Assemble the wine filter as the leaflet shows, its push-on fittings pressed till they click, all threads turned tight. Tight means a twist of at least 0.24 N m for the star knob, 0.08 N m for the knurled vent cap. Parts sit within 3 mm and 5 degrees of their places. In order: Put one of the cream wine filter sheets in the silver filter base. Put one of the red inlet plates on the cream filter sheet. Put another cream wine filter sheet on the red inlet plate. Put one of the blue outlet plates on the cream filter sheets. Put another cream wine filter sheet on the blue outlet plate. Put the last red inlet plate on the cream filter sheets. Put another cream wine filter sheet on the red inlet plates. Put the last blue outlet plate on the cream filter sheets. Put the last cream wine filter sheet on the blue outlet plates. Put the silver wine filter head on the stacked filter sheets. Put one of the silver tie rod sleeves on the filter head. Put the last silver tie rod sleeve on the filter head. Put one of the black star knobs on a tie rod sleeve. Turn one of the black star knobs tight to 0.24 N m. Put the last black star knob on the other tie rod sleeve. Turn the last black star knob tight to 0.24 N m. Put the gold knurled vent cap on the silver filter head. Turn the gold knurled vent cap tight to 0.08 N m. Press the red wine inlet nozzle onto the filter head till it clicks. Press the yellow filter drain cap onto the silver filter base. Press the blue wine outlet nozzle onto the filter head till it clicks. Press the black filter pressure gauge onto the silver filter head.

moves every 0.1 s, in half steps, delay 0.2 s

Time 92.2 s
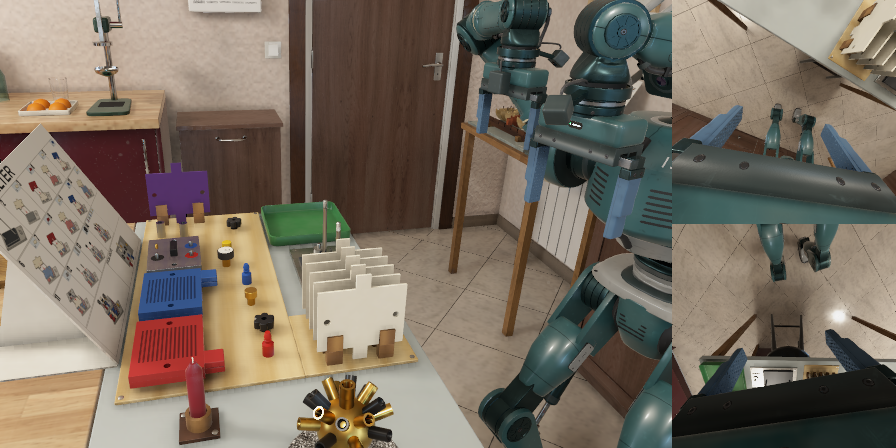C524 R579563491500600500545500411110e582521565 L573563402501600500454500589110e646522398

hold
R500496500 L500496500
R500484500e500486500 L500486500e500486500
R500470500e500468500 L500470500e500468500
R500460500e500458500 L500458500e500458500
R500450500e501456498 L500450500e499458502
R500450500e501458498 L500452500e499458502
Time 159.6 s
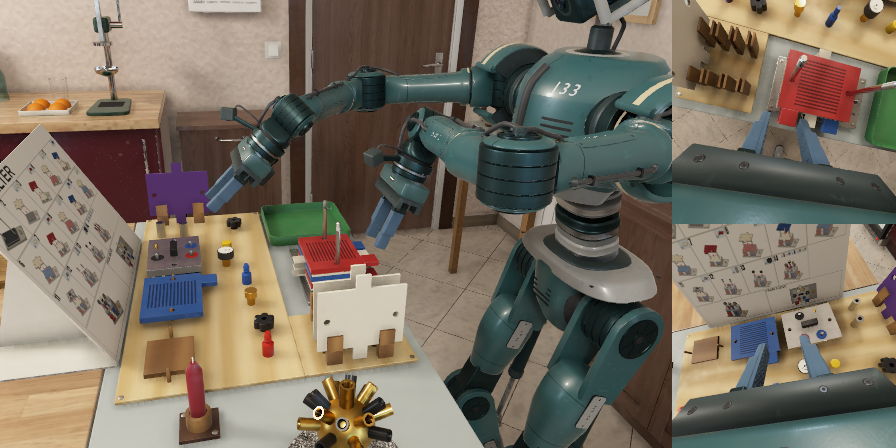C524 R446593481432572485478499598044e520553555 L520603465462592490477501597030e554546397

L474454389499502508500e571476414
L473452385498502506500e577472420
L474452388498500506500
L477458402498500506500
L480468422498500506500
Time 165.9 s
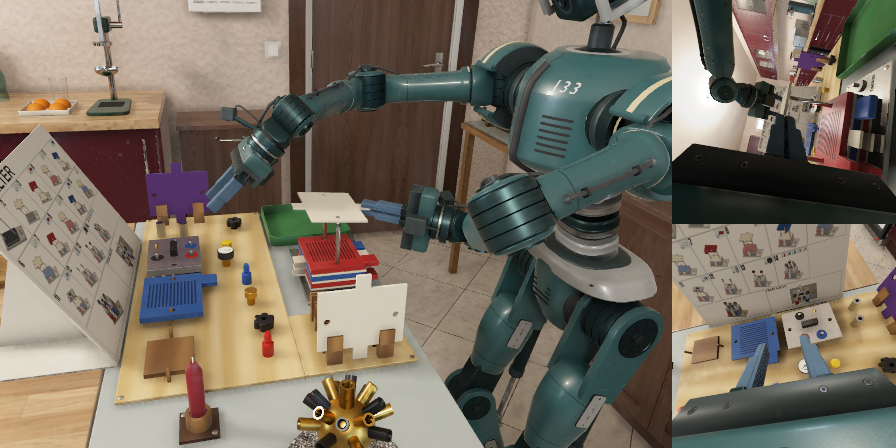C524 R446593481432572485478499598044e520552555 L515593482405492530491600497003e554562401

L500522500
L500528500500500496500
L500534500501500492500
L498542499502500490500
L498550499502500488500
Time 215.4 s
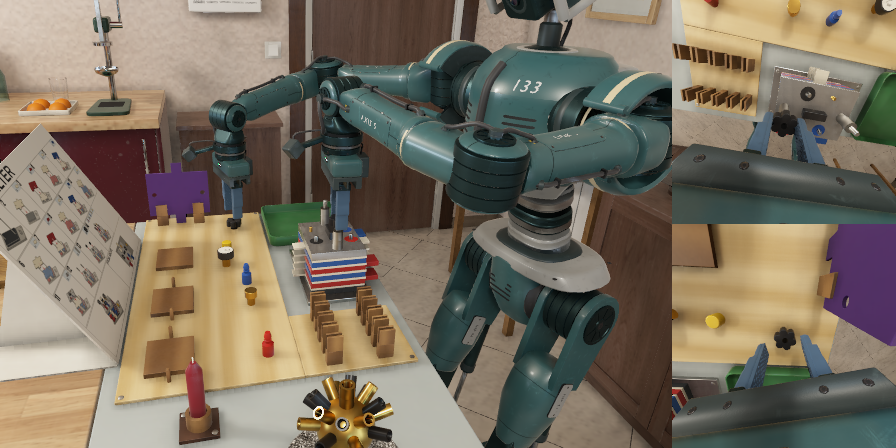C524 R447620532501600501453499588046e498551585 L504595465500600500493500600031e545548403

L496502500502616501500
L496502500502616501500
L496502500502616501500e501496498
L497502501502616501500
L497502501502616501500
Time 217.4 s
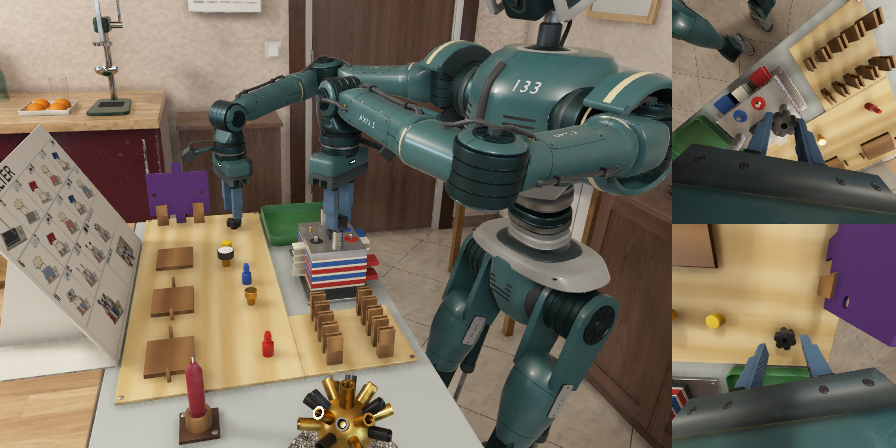C524 R447620532501600501453499588046e498552585 L504595465501600500442500419031e545547404

hold
hold
L500500500500474500500
L500500500500428500500
L500500500500396500500
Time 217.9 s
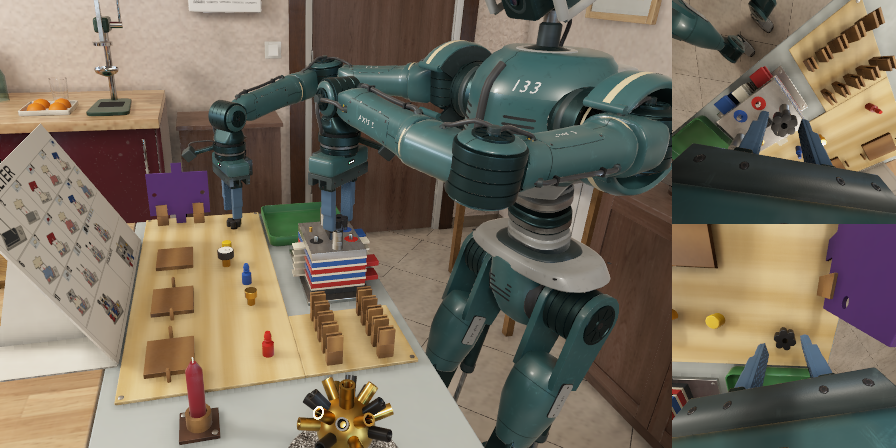C524 R447620532501600501453499588046e498552585 L504595465502600500444501417043e545547404

L500502500500388500500
L500502500498386499500e501494498
L500500500498386499500
L500498500498386499500
L500500500500386500500
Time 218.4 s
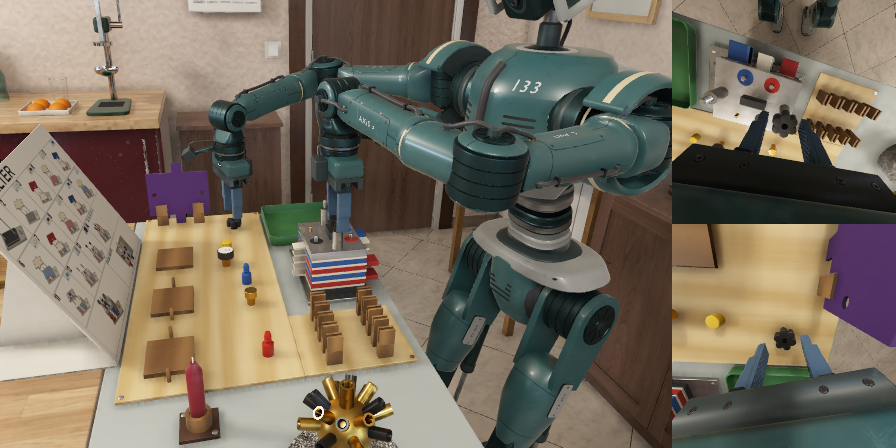C524 R447620532501600501453499588046e498551585 L504595465501600500538500408043e545547403

L498500499500386500500
L500500500498386499500e501494498
L500500500498386499500
L500500500500386500500
L500500500500386500500
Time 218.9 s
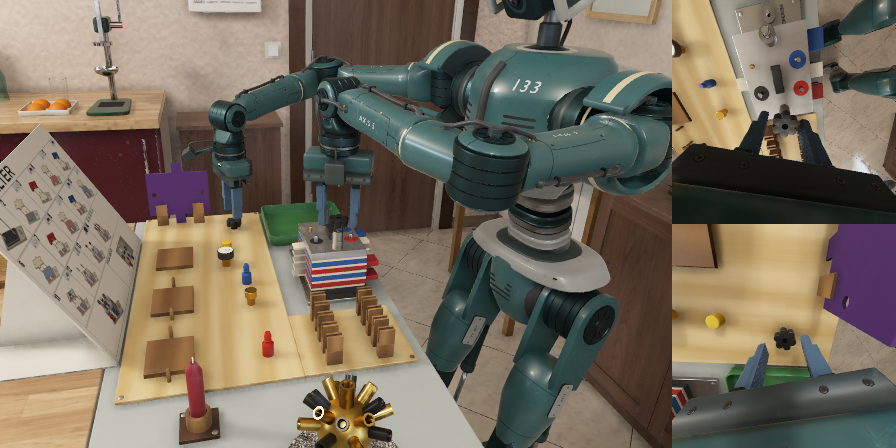C524 R447620532501600501453499588046e498551585 L504595465501600500600499491043e545547403

L500500500498386499500
L500500500501386498500e501496498
L500500500500386500500
L500500500498388499500
L500500500500388500500
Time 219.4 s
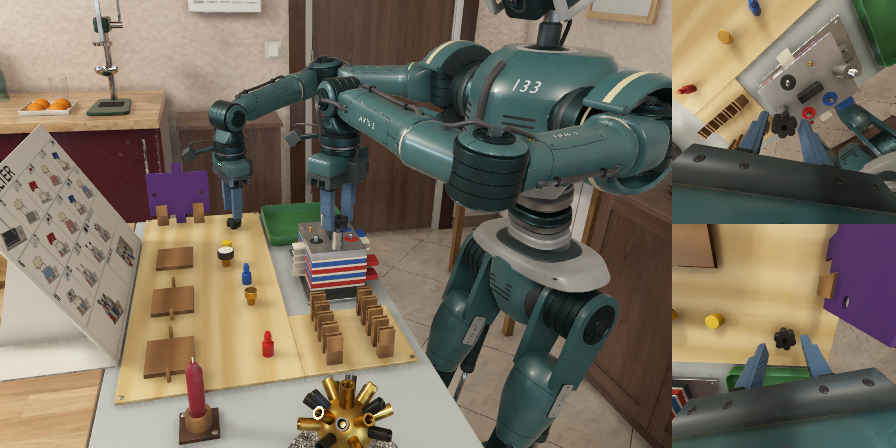C524 R447620532501600501453499588046e498551585 L503595465501600501553499585043e545547403

L500500500500386500500
L500500500500386500500e501496498
L500500500500386500500
L500500500500386500500
L500500500501386498500
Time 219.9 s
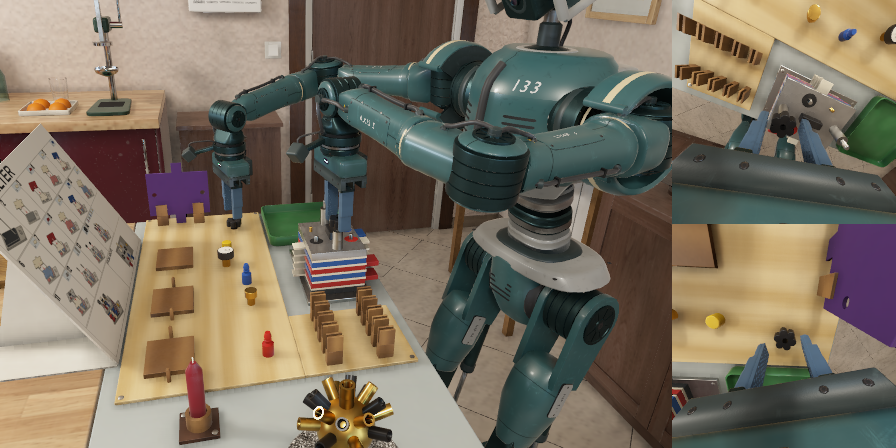C524 R447620532501600501453499588046e498551585 L503595465500600500450500587043e545547403

L500500500501386498500
L500500500500412500460
L500502500500458500460
L500500500500490500462
hold
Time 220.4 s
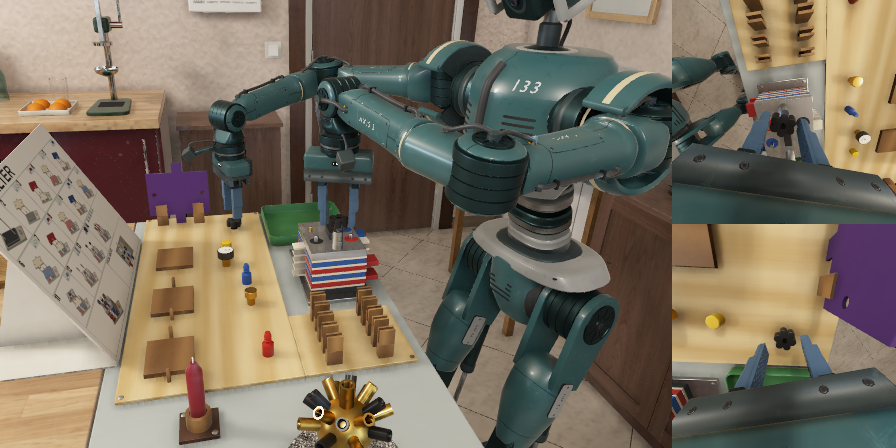C524 R447620532501600501453499588046e498551585 L504595465501600501401501511034e545548403

hold
L498500499
L498500499499528502500e501492498
L498500499499574502500
L498500499501604503500
L498500499501612503500
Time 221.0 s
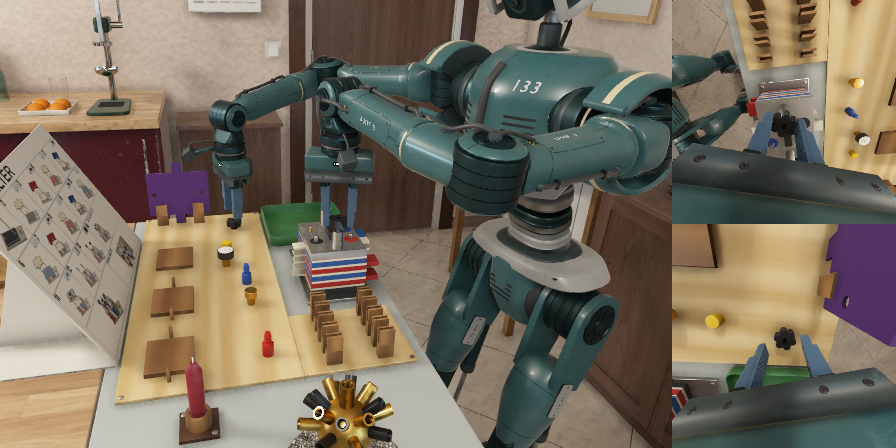C524 R447620532501600501453499588046e498552585 L504595465501600500402501518031e545548403

L498500499501612503500e501494498
L497500501502614501500
L497500501502614501500
L497500501504614501500
L498500499504616501500e501498498
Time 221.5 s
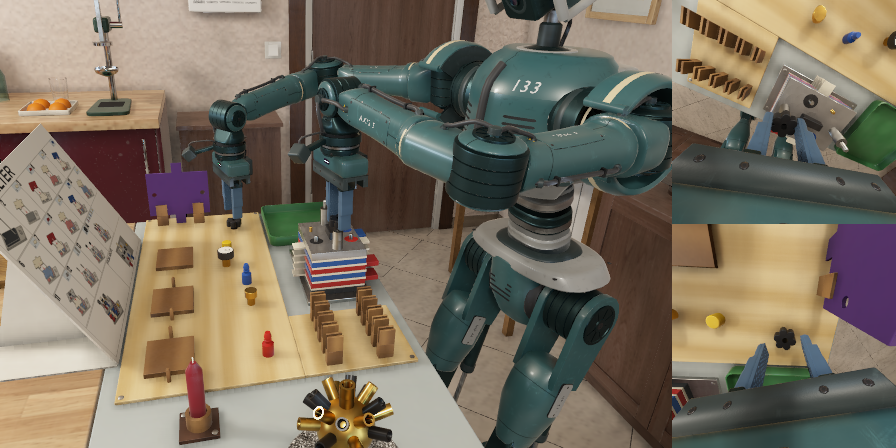C524 R447619532501600501453499588046e498551585 L504595465501600500466501594031e545547404

L498500499504614501500
L497500501504614501500
L497500501503614499500
L497500501503614499500
L497500501503614499500e501496498
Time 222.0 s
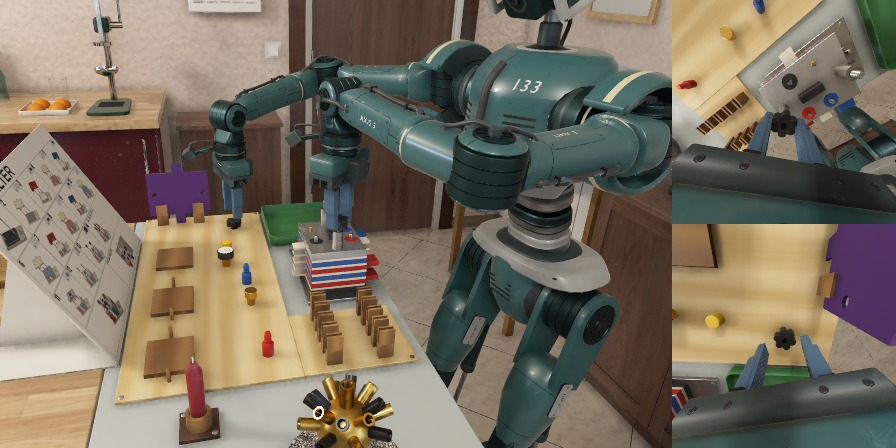C524 R447620532501600501453499588046e498551585 L504595465501600499575500566031e545548404

L498500499503614499500
L498500499503614499500
L497500501503614499500
L497500501503614499500e501496498
L497500501503614499500
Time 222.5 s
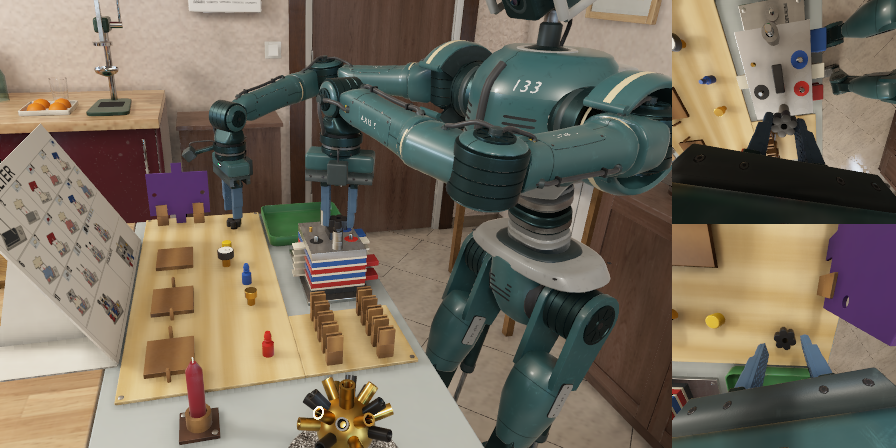C524 R447620532501600501453499588046e498551585 L504595465500600500597500474031e545547403

L498502499500614500500
L498502499502614501500
L498502499502614501500
L497502501502614501500e501496498
L497502501502614501500
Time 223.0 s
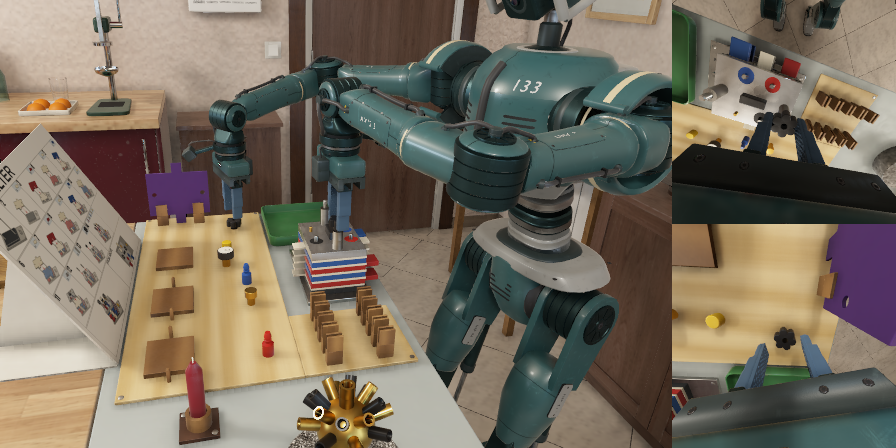C524 R447620532501600501453499588046e498551585 L504595465501600500511500401031e545548403

L498502499502588501500
L498500499502542501500
hold
hold
L498500499502500501512
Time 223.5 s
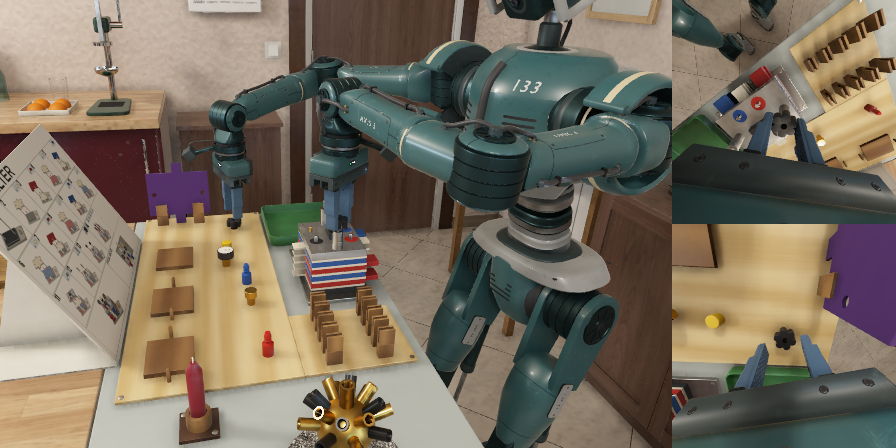C524 R447620532501600501453499588046e498551585 L504595465501600500442500419031e545547403

hold
hold
hold
L501500503500492500500
L499500502501450498500
